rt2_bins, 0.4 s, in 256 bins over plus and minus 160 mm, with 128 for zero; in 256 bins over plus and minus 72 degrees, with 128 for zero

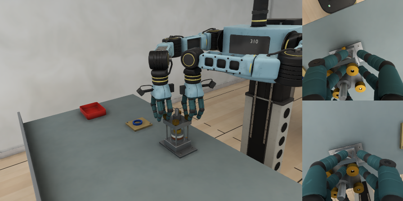R 570 -38 145, 0 0 -100, -24 -97 0, 16, tips 19 -16 131, 19 16 131, -19 18 132, -19 -18 132. L 475 34 146, 0 0 -100, 34 94 0, 15, tips 19 16 131, 19 -16 131, -19 -18 132, -19 18 132. Base. Camera 1025 622 530, -49 -79 -37, -83 55 -6

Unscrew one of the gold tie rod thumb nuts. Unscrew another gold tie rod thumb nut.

0 128 125 128 128 128 107 197 128 124 128 128 132 128 128 132 127 128 124 128 129 130 128 127 128 108 197 128 132 128 128 124 128 128 124 128 128 133 128 128 128 128
